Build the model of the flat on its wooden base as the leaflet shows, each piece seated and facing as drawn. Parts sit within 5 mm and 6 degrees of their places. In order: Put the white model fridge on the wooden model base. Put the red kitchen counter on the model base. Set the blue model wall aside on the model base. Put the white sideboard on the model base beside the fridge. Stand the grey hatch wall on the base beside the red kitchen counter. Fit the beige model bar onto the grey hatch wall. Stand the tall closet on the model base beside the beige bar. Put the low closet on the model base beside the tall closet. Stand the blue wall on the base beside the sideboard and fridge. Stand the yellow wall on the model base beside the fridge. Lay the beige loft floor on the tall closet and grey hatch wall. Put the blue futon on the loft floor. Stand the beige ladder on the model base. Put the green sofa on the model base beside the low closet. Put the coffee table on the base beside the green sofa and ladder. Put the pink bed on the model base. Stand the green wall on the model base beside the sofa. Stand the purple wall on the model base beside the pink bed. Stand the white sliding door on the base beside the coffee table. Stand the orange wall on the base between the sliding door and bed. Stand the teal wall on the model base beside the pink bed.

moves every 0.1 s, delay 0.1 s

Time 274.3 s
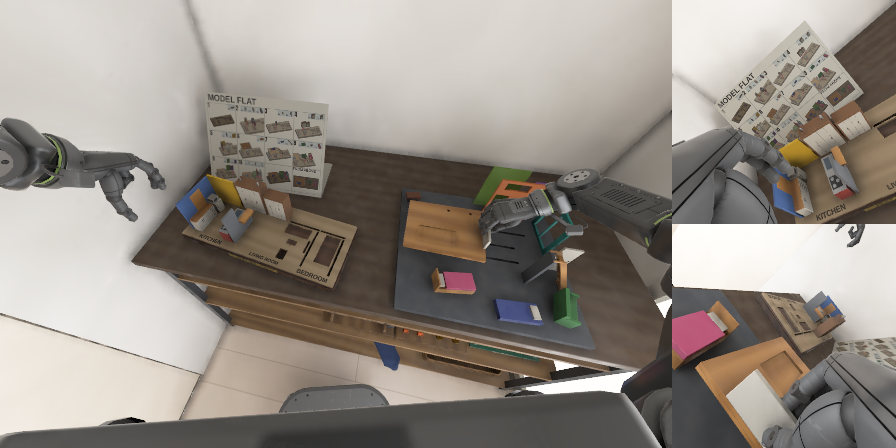C552 R600632349483598510401483501000t514533604i518546606m504544605r489540603l476541592e615563283 L417577325500600499489499401062t513498604i520424605m505424605r492466555l482467550e370546242

R459488503e503490499
R444483505500501502500e502487501
R435481506
R430480506
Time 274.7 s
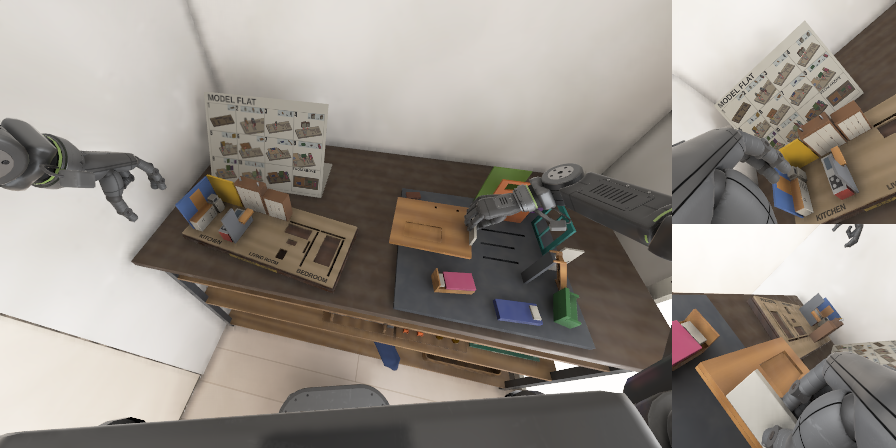C552 R588630351483598510402482501000t514533604i518546606m504544605r489540603l476541592e615561282 L417577325500600499489499401062t513498604i520424605m505424605r492466555l482467550e370546242

R428479506500501502500
R428479506500501502500
R428479506499501502500t499528485i498477488e488493518
R428479507499501502500e484492522
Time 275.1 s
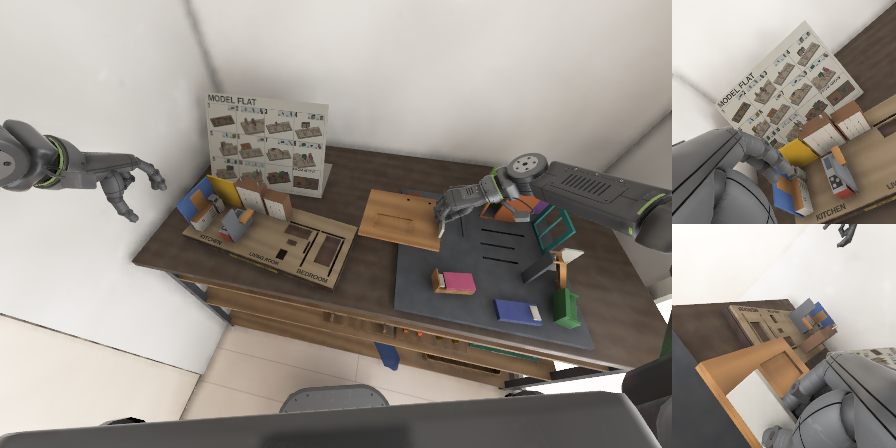C552 R566624353482598510402482502000t514533604i518546606m504544605r489540603l476541592e614559284 L417577325500600499489499401062t513498604i520424605m505424605r492466555l482467550e370546242

R428479507500501503500e481491525
R428479506500501503500
R428479506
R428479506500501502500
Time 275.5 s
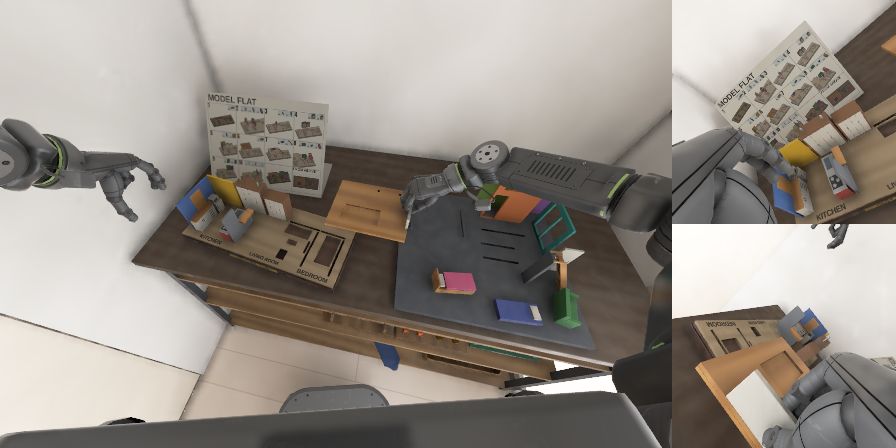C552 R544618356480598509402480503000t514533604i518546606m504544605r489540603l476541592e609556291 L417577325500600499489499401062t513498604i520424605m505424605r492466555l482467550e371546242

R428479507500501502500e467490531
R428480506500502502500e463488532
R428480507t498528486i498476488m500494497r501493496e460486531
R429480506500501502500
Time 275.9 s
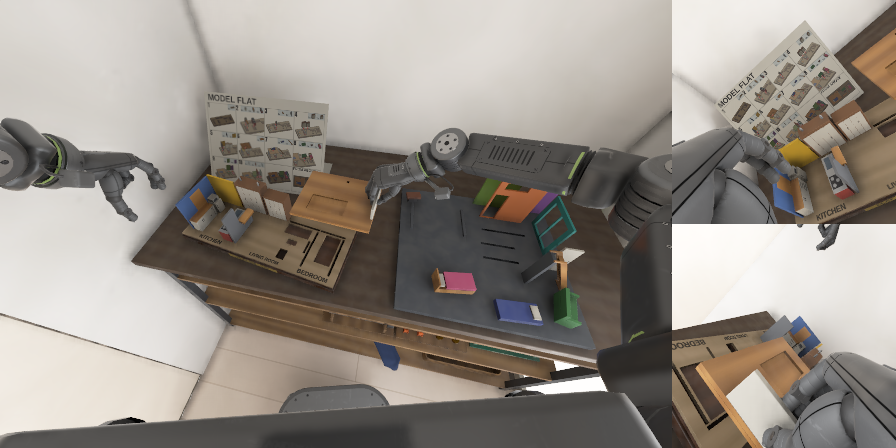C552 R522612358479597508402479505000t514533604i518546606m504544605r489540603l476541592e600552300 L417577325500600499489499401062t513498604i520424605m505424605r492466555l482467550e371546241

R429480507500501502500
R429481506500501502500t499528485r502495498
R428483507500502502500e447492524
R427487507e441494523
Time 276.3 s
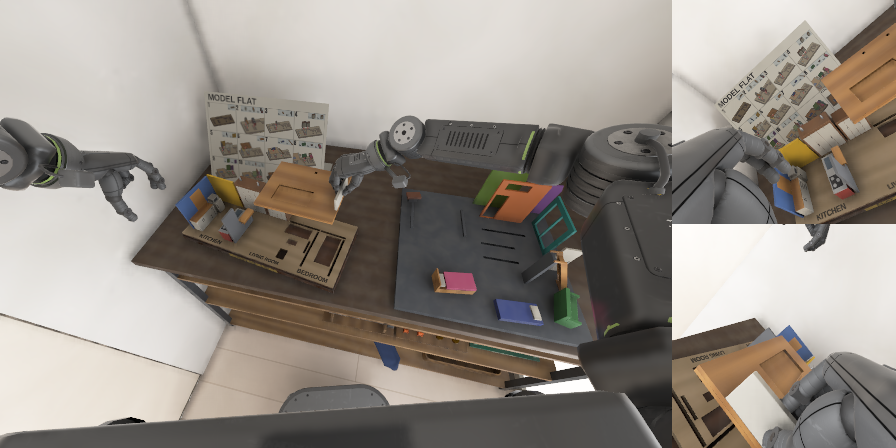C552 R500606360478597508403478506000t513532604i518546606m504544605r488540603l476541592e587549309 L417577325500600499489499401062t513498604i520424605m505424605r492466555l482467550e371546241

R427492507500502502500r502494497l501498499e438498520
R426497507e435504516
R426501506500501503500
R427503506
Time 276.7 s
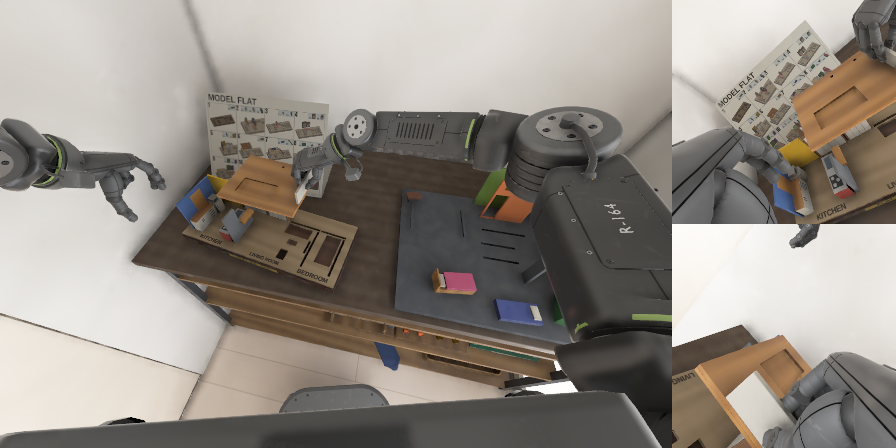C552 R477604363477597507403477507000t513532604i518546606m504544605r489540603l476540591e569548315 L417577325500600499489499401062t513498604i520424605m505424605r492466555l482467550e371546241

R428505506500502503500
R429505507
R438510505
R453516504e441530486
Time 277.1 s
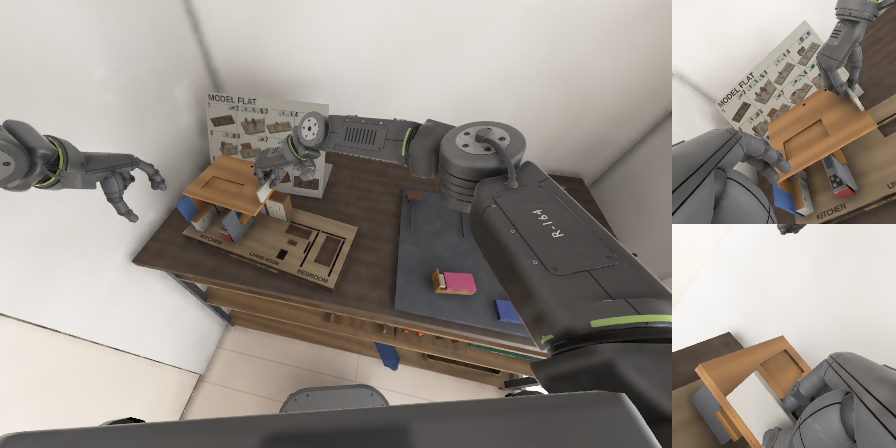C552 R455606365476597506404475508000t513532604i518546606m504544605r489540603l476540591e547553316 L417577325500600499489499401062t513498604i520424605m505424605r492466555l482467550e371546241

R471518501e457528489
R487514500
Rt498528486i498476487r502494496l501500500
hold
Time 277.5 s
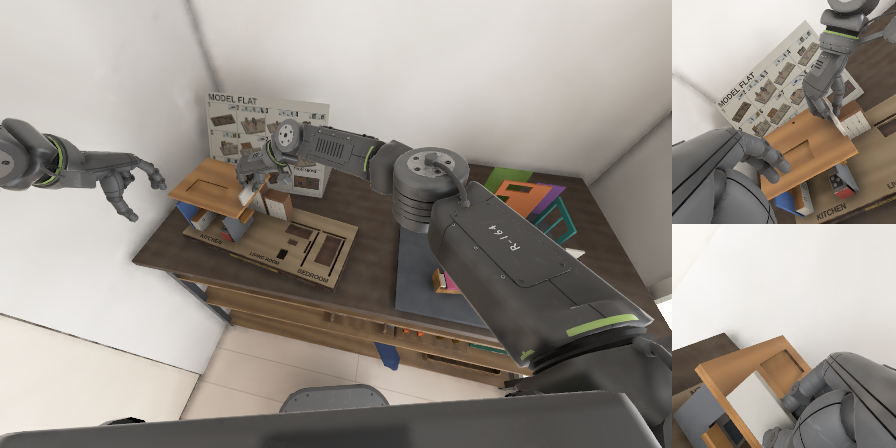C552 R445611366475597507404475509000t513532604i518546606m504544605r489540603l476540591e532560313 L417577325500600499489500401062t513498604i520424605m505424605r492466555l482467550e371546241

hold
Rr502492496
hold
R501499499
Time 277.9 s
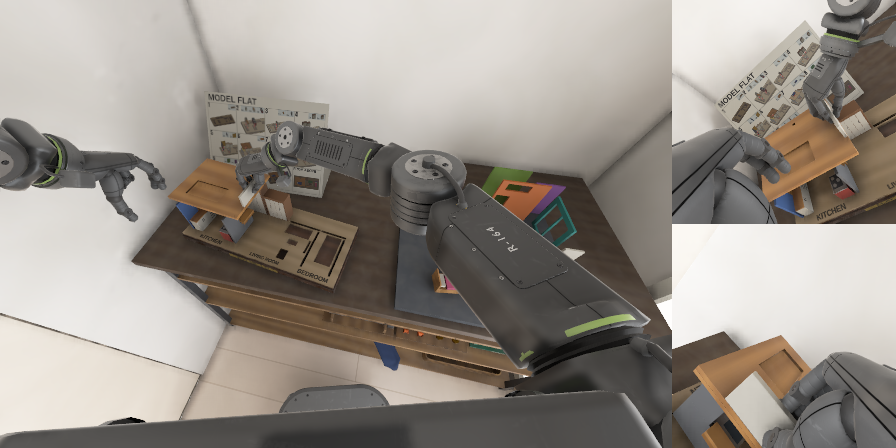C552 R445611366475597507404475509000t513532604i518545606m504543605r489540602l477541592e531561313 L417577325500600499489500401062t513498604i520424605m505424605r492466555l482467550e371546241

Rm500495497r502494497
R502500497499501500500
R503501496498502500500
R503502496
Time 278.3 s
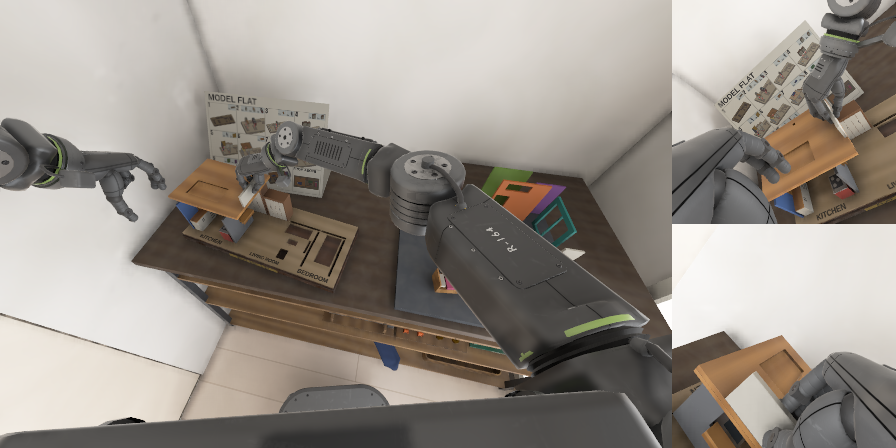C552 R445611366475597507404475510000t513532604i518545606m504543605r488540603l477540592e531561313 L417577325500600499489499401062t513498604i520424605m505424605r492466555l482467550e371546241

R502502497499502500500l499500500e500506499
R502502498
R502503499
R502505499
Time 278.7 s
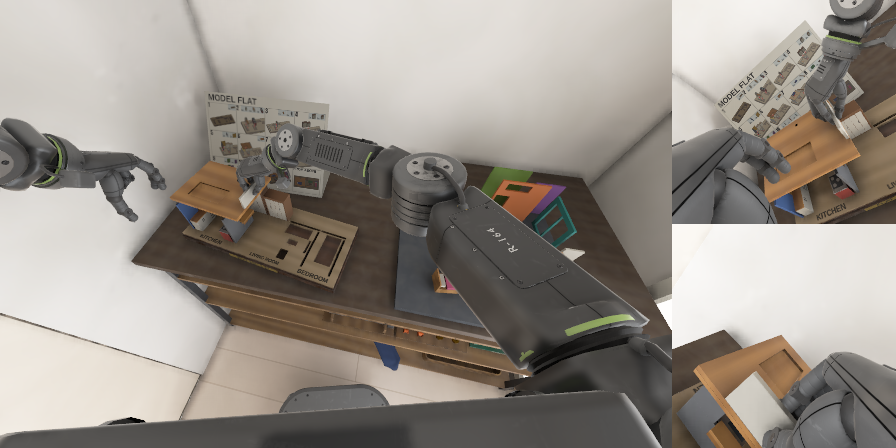C552 R445613366476597506404475512000t513532604i518545606m504543605r488540603l476541592e532562313 L417577325500600499489499401062t513498604i520424605m505424605r492466555l482467550e371546241

R501506498
R501507498i498476486r503493496l502499500
R501507498
R501507498
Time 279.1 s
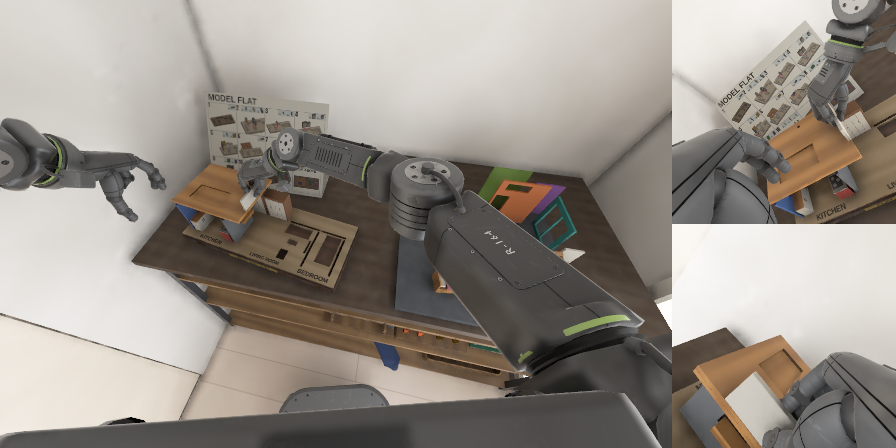C552 R445615366476597506404476512000t513532604i518545606m504543605r489540603l476541592e532564312 L417577325500600499489499401062t513498604i520424605m505424605r492466555l482467550e371546241

R501507498500500500500
R500505499499500496500r502492496l499500500
R500502500497500493500
R500499499497500493500
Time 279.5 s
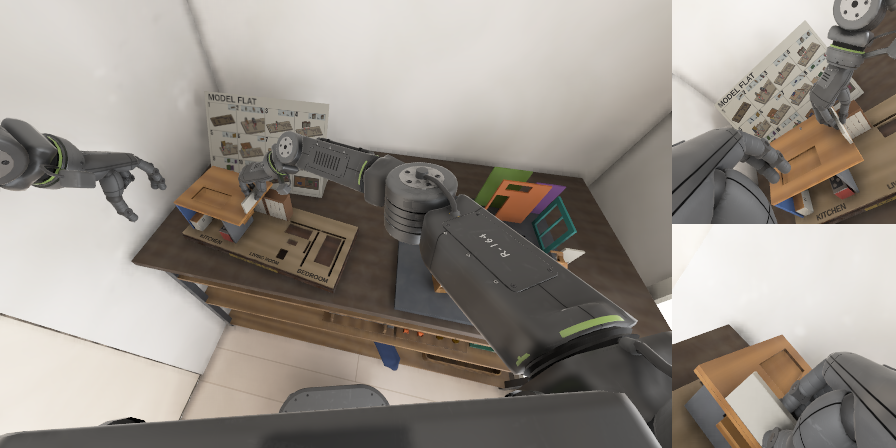C552 R445617366478597505403477512000t513532604i518545606m504543605r490540603l476540592e530565312 L417577325500600499489499401062t513498604i520424605m505424605r492466555l482467550e371546241

R500499499498500495500t498528485m500496498r501493496l501499499
hold
hold
R502499498
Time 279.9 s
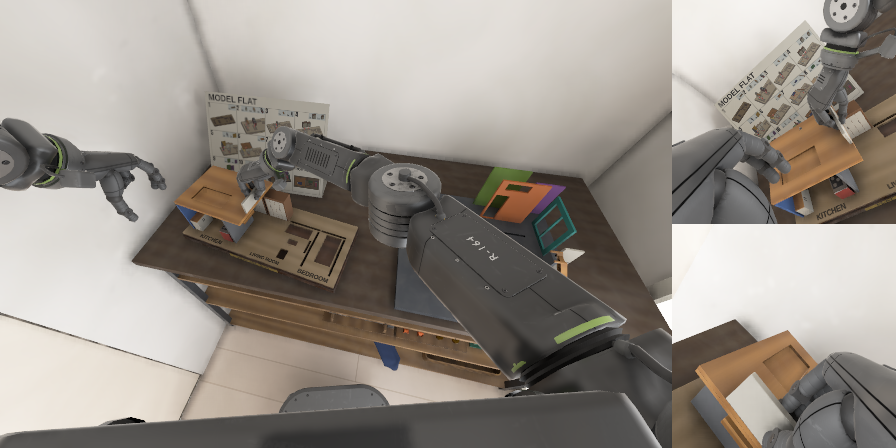C552 R445617366483599502402483513000t513531604i518545606m504543605r488539602l477539591e524564310 L417577325500600499489499401062t513498604i520424605m505424605r492466555l482467550e371546242

hold
hold
hold
Rt498522491i498481491m500497499r502496498
Rt499508498i500493498m500499500r501499499
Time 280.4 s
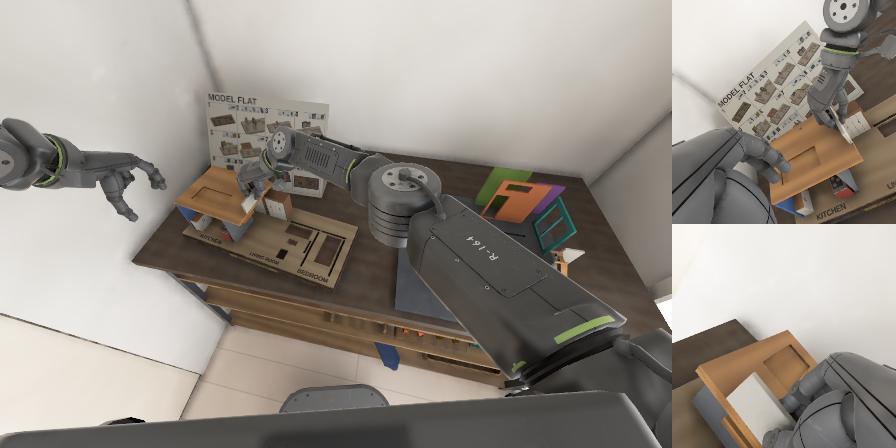C552 R445617366484599503402483513001t513531604i518545606m504543605r489539602l477539591e524564310 L417577325500600499489499401062t513498604i520424605m505424605r492466555l482467550e371546242

Rt500499500i500501500m500501500r500501500l500501500
Rt500499500l500502500
Rt499499499i499502499m500502499r500502500l500503500
Rt499498499i499502499m500503499r500503500l500503500
Rt500495499i500507499m500507500r500507500l499507500
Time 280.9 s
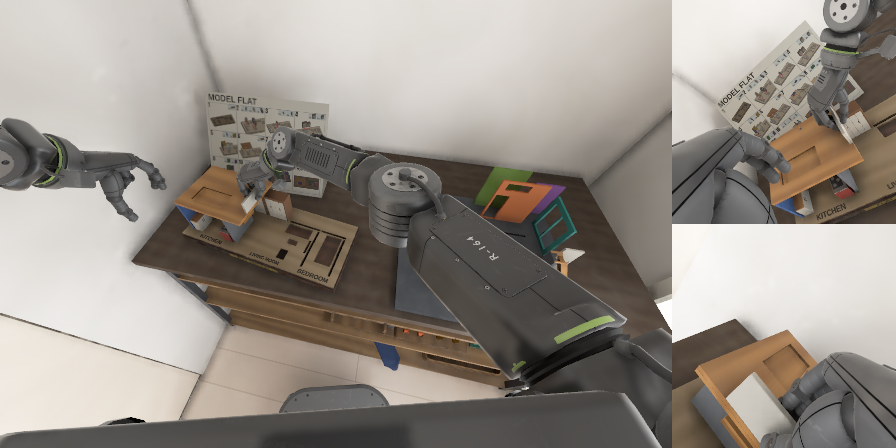C552 R445617366483599503402483513005t513528604i518547606m504545604r488541602l477542591e524564310 L417577325500600499489499401062t513498604i520424605m505424605r492466555l482467550e371546242

Rt500494500m500508501r500510500l499513501
Rt500497500l500511501
Rt500500501r501507500
R502498498l501503500
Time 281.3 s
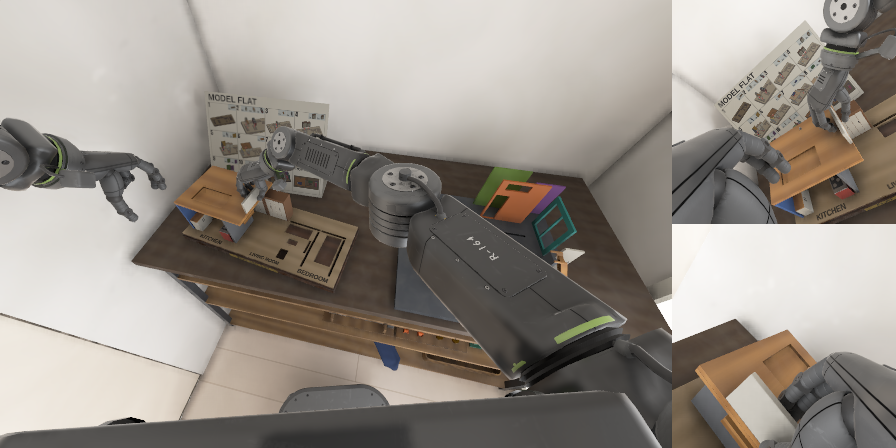C552 R445617366483599503402483513017t513524604i518554605m504553605r489551602l476554592e524564310 L417577325500600499489499401062t513498604i520424605m505424605r492466555l482467550e371546242

R502491498
R502481498
R503466498
R508455496500502499500
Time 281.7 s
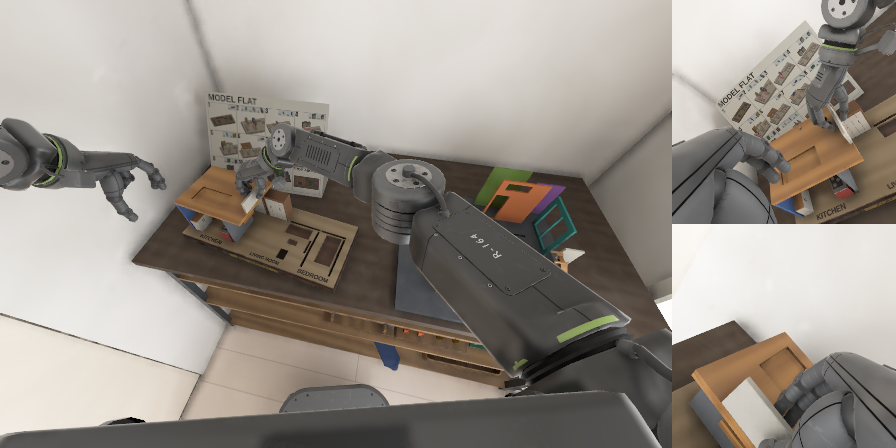C552 R445615366483599503402483513017t513525605i518554605m504553605r489554602l477556592e525563310 L417577325500600499489499401062t513498604i520424605m505424605r492466555l482467550e371546242

R525455493500506499500e550470517
R543460488499511498500e570469518
R559470484499515498500
R567477480498518498500
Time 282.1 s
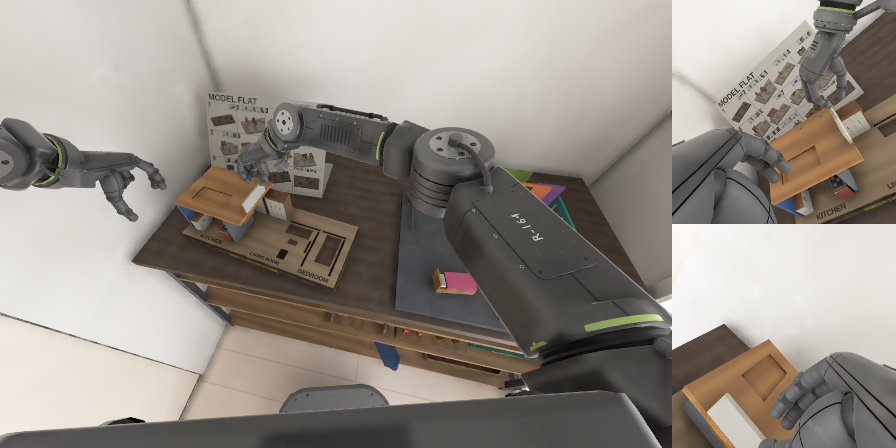C552 R453601365486599504403485520017t513525605i518554605m504553605r489554602l477556592e538554315 L417577325500600499489500401062t513498604i520424605m505424605r492466555l482467550e371546242

R571482479498519499500
R571485478498519499500
R572486478497519498500e564458484
R572486479497519498500
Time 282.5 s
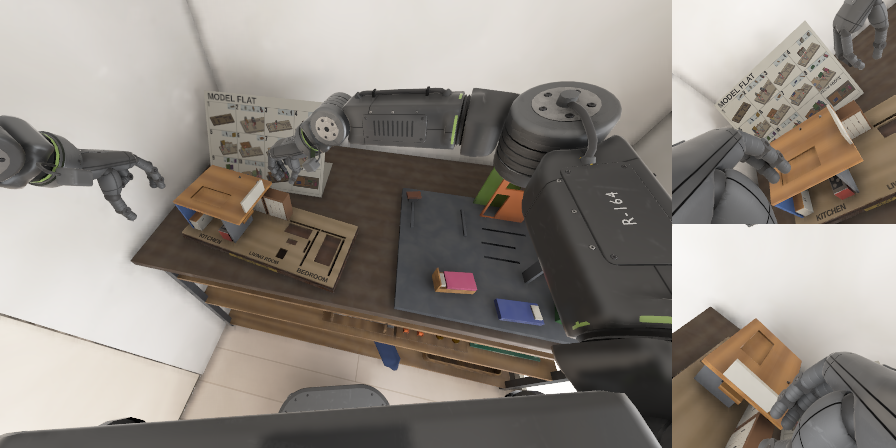C552 R473595359488599506409486539017t513525605i518554605m504553605r489554602l477556592e562541316 L417576325500600500489500401062t513498604i520424605m505424605r492466555l482467550e371546242

R572486479497520497500
R572486480497520497500
R572486480498520497500
R572486480498520498500e555484464
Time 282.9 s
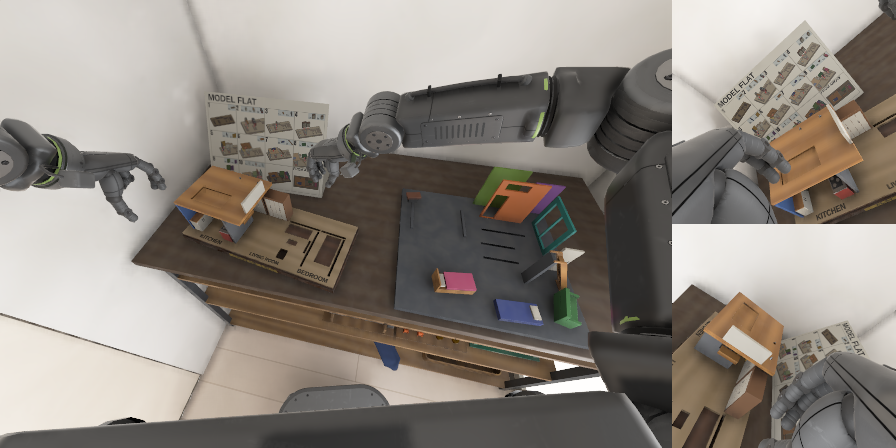C552 R495592354491599506419490557017t513525605i518554605m504553605r489554602l477556592e581530309 L417577325500600499489499401062t513498604i520424605m505424605r492466555l482467550e371546241

R572486480497520498500
R572486481497520498500
R571486481497519497500
R572486481497519497500
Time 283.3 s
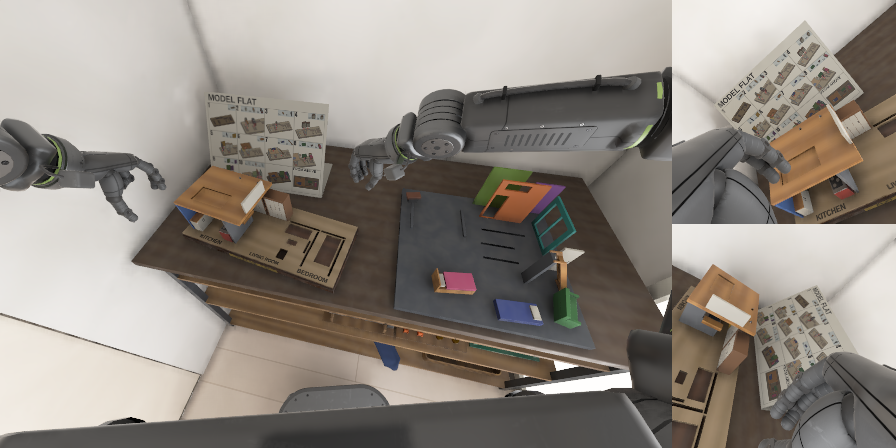C552 R517587348494600506432492573017t513525605i518554605m504553605r489554602l477556592e598527297 L417577325500600499489499401062t513498604i520424605m505424605r492466555l482467550e371546242

R572486481497519497500
R572486481497520498500e542511448
R572486481497520498500
R571486482497520498500
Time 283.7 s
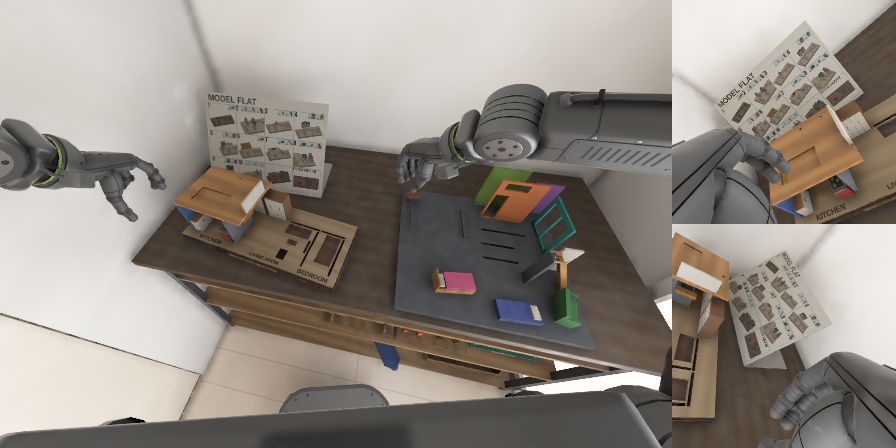C552 R539583343497600504449495586017t513525605i518554605m504554605r489554602l477556592e613529282 L417577325500600499489499401062t513498604i520424605m505424605r492466555l482467550e371546242

R570486482497519498500
R568487482496519498500
R560489484497517498500
R550491486497514498500
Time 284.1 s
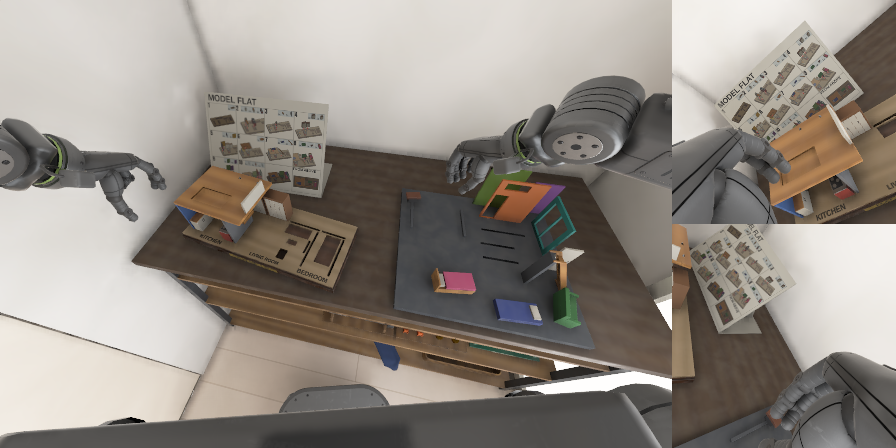C552 R560579337498600502467498594017t513525605i518554605m504554605r489554602l477556592e623537266 L417577326500600499489499401062t513498604i520424605m505424605r492466555l482467550e370546242

R533494491
hold
hold
hold
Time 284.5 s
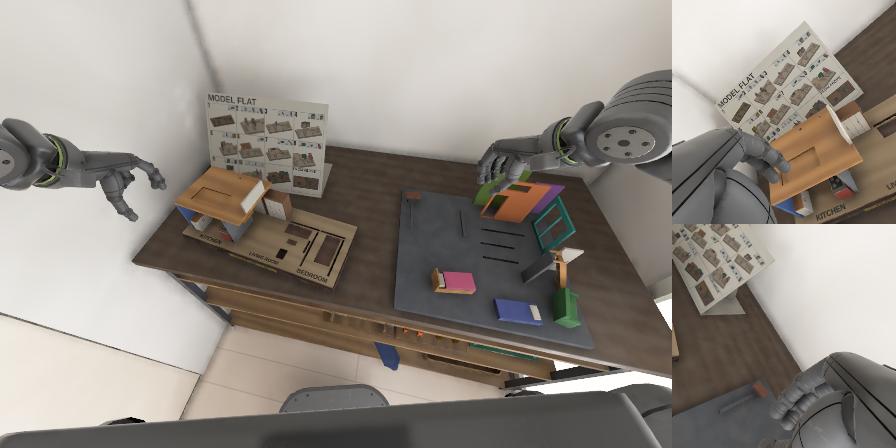C552 R570577335499600500476500597017t513525605i518554605m504554605r489554602l477556592e627543257 L417577326500600499489499401062t513498604i520424605m505424605r492466555l482467550e370546242

hold
hold
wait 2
B500500496
B500500489
